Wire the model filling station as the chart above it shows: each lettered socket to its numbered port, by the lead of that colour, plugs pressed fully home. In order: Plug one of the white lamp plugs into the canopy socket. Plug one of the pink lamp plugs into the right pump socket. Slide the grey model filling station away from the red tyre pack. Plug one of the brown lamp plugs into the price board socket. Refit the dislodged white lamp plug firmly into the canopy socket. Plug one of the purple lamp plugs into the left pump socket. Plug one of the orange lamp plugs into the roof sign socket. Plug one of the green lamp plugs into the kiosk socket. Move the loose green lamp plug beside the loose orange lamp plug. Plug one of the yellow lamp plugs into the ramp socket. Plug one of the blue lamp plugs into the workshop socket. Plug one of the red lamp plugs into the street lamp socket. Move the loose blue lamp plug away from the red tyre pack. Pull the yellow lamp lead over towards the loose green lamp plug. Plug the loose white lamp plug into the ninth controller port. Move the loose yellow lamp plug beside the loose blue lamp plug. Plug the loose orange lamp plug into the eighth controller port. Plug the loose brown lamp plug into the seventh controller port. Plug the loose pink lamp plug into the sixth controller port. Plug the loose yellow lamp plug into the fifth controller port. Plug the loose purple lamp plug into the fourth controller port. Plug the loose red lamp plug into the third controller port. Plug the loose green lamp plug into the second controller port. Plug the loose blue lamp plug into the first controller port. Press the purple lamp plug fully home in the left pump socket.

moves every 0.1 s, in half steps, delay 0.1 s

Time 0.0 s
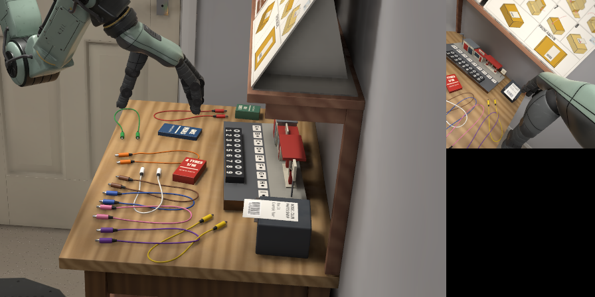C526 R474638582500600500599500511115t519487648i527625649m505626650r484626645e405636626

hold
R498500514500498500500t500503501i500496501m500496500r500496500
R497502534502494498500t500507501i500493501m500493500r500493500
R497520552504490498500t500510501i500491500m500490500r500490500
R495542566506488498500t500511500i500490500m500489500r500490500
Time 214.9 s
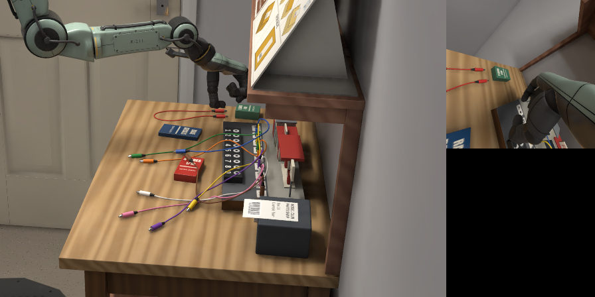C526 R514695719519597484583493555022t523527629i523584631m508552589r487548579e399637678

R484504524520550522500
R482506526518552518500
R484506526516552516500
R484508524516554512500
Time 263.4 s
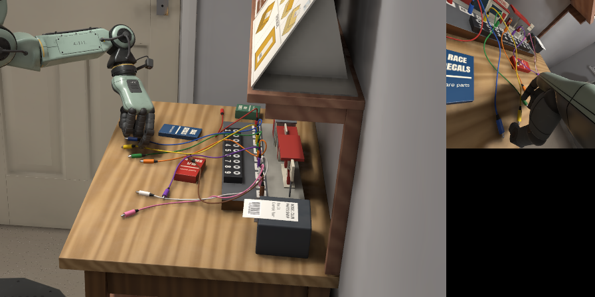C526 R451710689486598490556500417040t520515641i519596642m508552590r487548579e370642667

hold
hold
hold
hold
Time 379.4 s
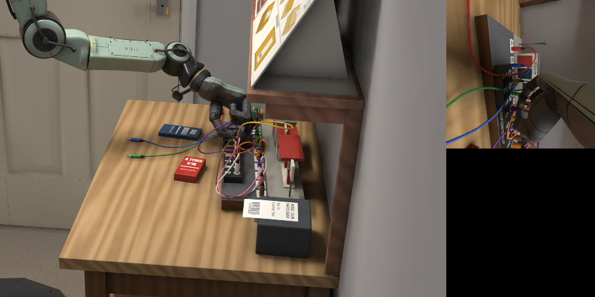C526 R519699676525564428595499531000t521542629i527565633m508554576r486552568e398638678

R498492504t500498500i499502499
R498486508t500498500
R496480514t500495500i499506500m500500501r500499501
R494474520t501493500i499510499m500499506r500498505
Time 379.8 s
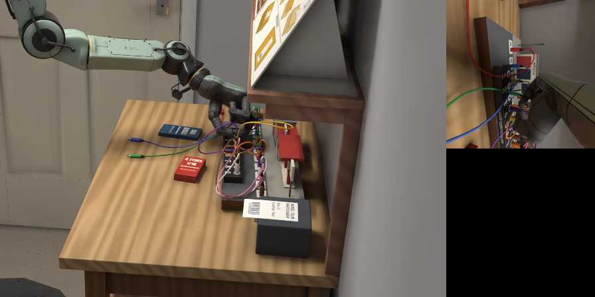C526 R518698677525564427595498531001t521540629i525567632m508554576r486552568e397638678

R491466528t501491501i499511499m500498509r500499506
R489460532t501490501i499511499m500498509r500499507
R489454536t500491499i499509499m500500507r500499506
R489454536t500495499r500498505
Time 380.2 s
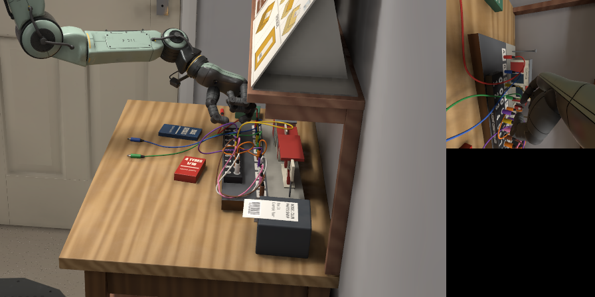C526 R516691683525564428595498531016t522530630i523579631m508552585r487550574e396638679

R494470522t500499499
Rt500502500m500500501
Rm500500501r500500501
hold
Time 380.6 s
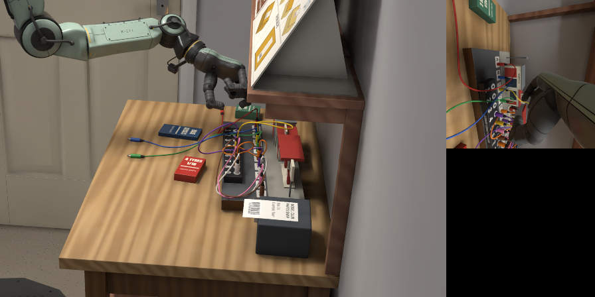C526 R515684688525564427595498531023t522527629i523585630m508552589r487548579e395638680

R498496502t500498500i499502500
R494482518504500500500t500495501i499506501
R491468538512500502500t496492507i498509507
R485464562528500503500t495490512i497510512
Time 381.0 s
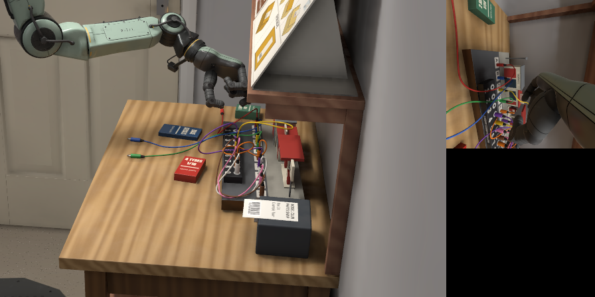C526 R514683689525565428595498531025t522525629i522587630m508552589r487548580e395638680

R481466582544502503500t498489515i498510516
R478482598558506507500t501491512
R476500610570508509500t503493507i500507506
R478518612574510511500
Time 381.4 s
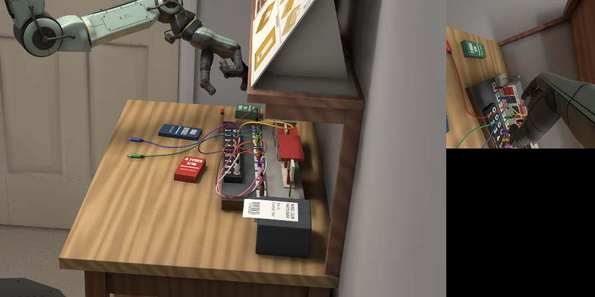C526 R509677711520588457596491526047t519511647i519601648m508552589r487548580e395638682

R480532608572514515500i500503501
R482550604570516517500t500498501
R482562598568516519500
R483568582558514517500t499499500
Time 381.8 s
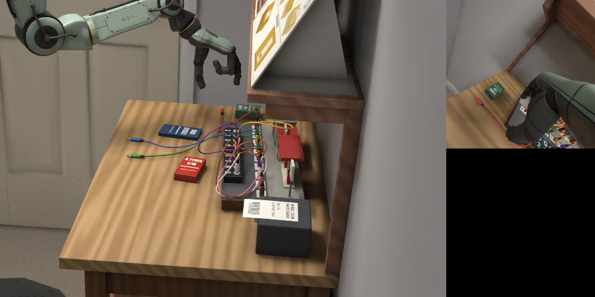C526 R505684734509600501599491513051t521508648i519605650m508552589r487548580e396638682

R487570564546514513500
R489562544532510509500t499500500
R493548528518506506500
R496528514
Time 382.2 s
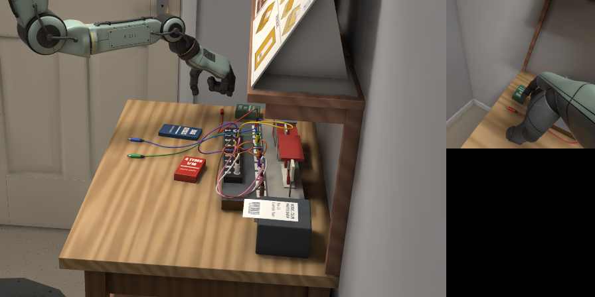C526 R501699751500594534600499502052t520507649i519605650m508552589r487548580e397637683

R500512504
R500504500502500500500
hold
hold
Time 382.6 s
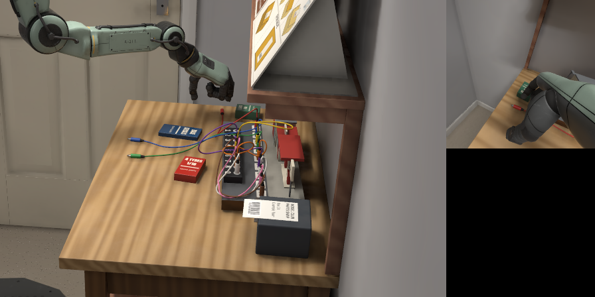C526 R501702753500593537600500500052t519507649i519605650m508552589r487548580e397637684

hold
R504520502
R506540502
R504542502
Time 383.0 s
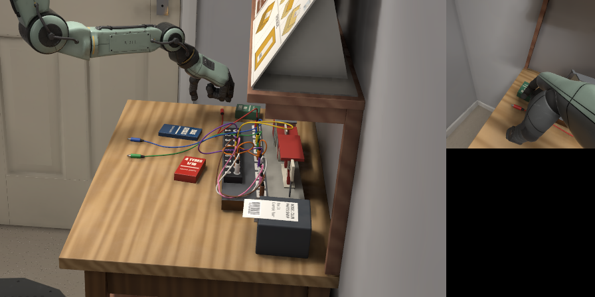C526 R501705753500593537600500501052t519507649i519605650m508552589r487548580e399637685

R500534500
R496520500
R492510498
R484504498
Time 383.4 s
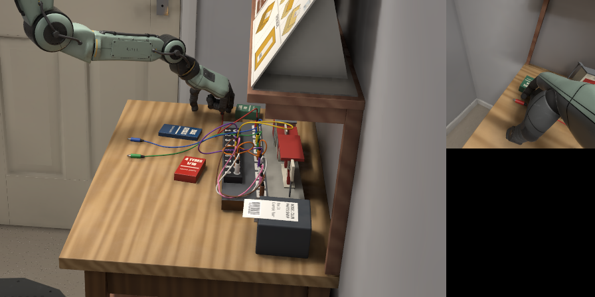C526 R501712753500593538600500500052t519507649i519605650m508552589r487548580e400636685

R474500500
R466500501
R460500501
R460500501
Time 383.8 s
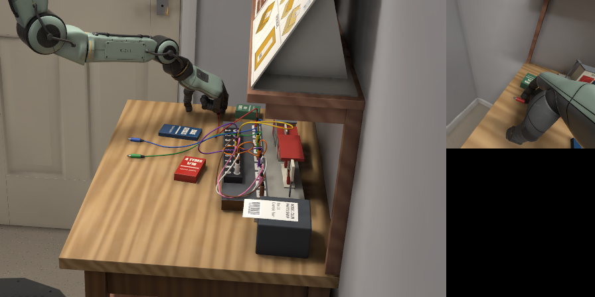C526 R495712753500593537600500500052t519507649i519605650m508552589r487548580e393638683

R466500501
R476500500
R488498500
R500490500
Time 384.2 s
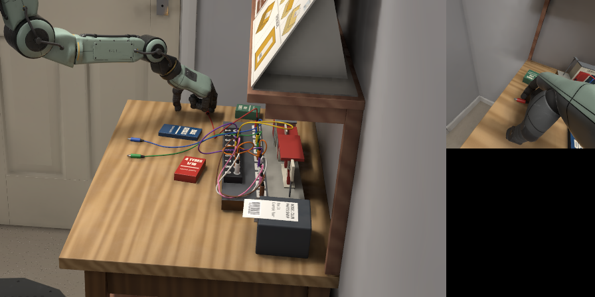C526 R488712753500593537600500500052t519507649i519605650m508552589r487548580e389640680

R512478500
R526468500
R534466499
R524476500
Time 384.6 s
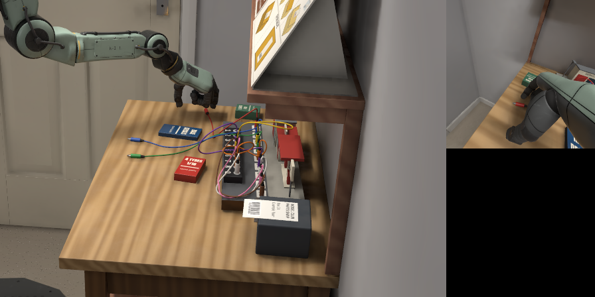C526 R491707753500593538600500500052t519507649i519605650m508552589r487548580e390639681

hold
hold
hold
hold
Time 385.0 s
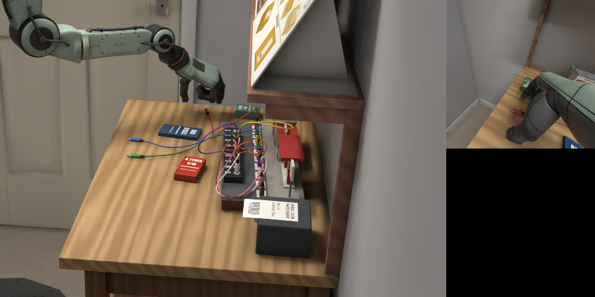C526 R494704753500593537600500500052t519507649i519605650m508552589r487548580e392639682

hold
R506506492502494500500t500503500i500496499
R510510482504490502500t500505498i500492493
R514514474508486502500t500509491i501490487
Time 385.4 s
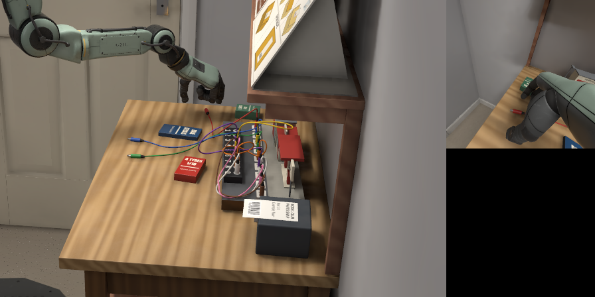C526 R494705753499593538600500502051t519508649i519604650m508552589r487548580e392639681

R517516472510482500500t501511483i502490483
R515516472508484500500t502509483i502491488
R514512476506488500500t502507489i501496494
R510508484504492500500t501507495i500497498
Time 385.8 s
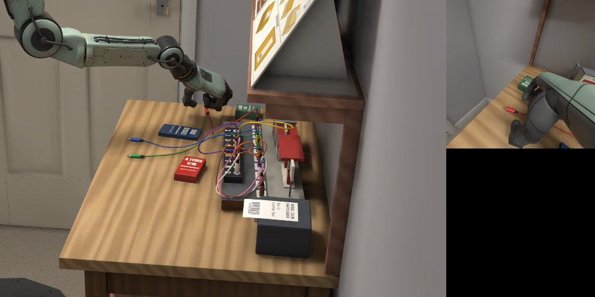C526 R497708747493590543599501514031t521521633i522589632m508552589r487548580e396638679

R506502492502496500500t501504498i501497499
Rt500501499
Rt501500500i500498500
Rt500499500
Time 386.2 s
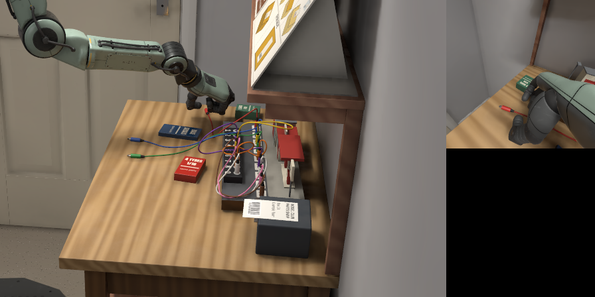C526 R499709745492589544598500518023t522526629i523585630m508552589r487548580e397638679

Rt500503499i500497499m500500499r500500499
R500502502500498500500t500501500i500499500m500500501r501500500
R500510512t500505500i501496500r500500501
R500518524i501496501m500500501r500500501
R501520530502498500500t500504500
